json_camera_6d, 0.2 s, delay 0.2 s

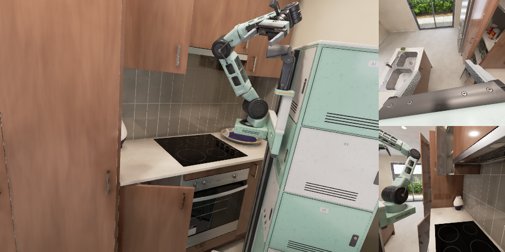R 270 -334 914, -71 61 -34, -64 -38 67, 110. Camera 1618, 12 -95 -29
{"arm": {"position": [0.270, -0.334, 0.914], "rotation": [-0.282, -0.692, -0.665, -0.641, -0.380, 0.667], "gripper": 0.110}}

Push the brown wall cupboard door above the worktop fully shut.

{"arm": {"position": [0.254, -0.336, 0.912], "rotation": [-0.276, -0.711, -0.647, -0.610, -0.390, 0.689], "gripper": 0.070}}
